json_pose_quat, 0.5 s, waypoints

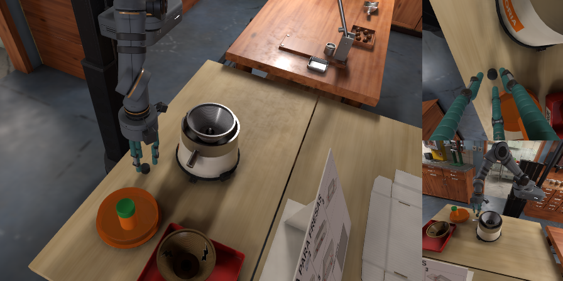R 343 -432 61, 1 -1 -100, 87 50 0, 46. Camera 738 -919 835, -24 63 -74, 90 42 7
{"arm": {"position": [0.343, -0.432, 0.061], "rotation": [0.006, 0.502, 0.865, -0.002], "gripper": 0.046}}

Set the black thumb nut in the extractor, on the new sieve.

{"arm": {"position": [0.343, -0.432, 0.025], "rotation": [0.005, 0.403, 0.915, -0.004]}}
